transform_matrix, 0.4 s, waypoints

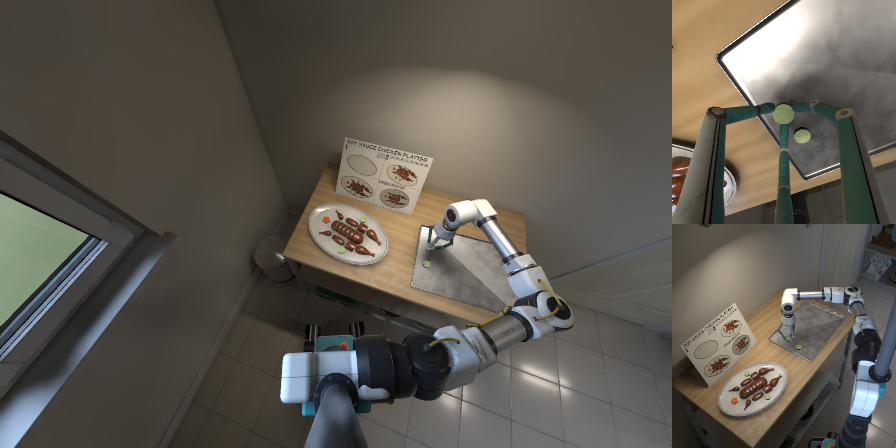R 474 -464 50, 0 0 -100, -98 -18 0, 30, tips 0 -22 199, 18 10 200, -18 11 199. Base. Camera 62 -14 1036, 49 -1 -87, -4 -100 -1
matrix: 0.182 -0.983 0.002 0.474 -0.983 -0.182 -0.003 -0.464 0.003 -0.002 -1.000 0.050; gripper: 0.030; thumb: 0.000 -0.022 0.199; index: 0.018 0.010 0.200; middle: -0.018 0.011 0.199
base: 0.000 0.000 0.000

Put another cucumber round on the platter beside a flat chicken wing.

matrix: 0.156 -0.988 0.001 0.478 -0.988 -0.156 -0.002 -0.459 0.002 -0.001 -1.000 0.066; gripper: 0.015; thumb: 0.000 -0.017 0.198; index: 0.013 0.007 0.198; middle: -0.013 0.007 0.197
